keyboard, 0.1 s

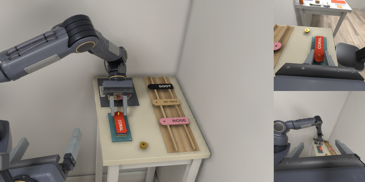R -127 482 446, 11 7 99, 92 -38 -7, 110. L 13 788 890, 12 63 -77, -99 1 -15, 35. Base. Camera 825, 6 61 79, 99 -10 0

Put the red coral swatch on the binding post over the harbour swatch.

L> f1 x9
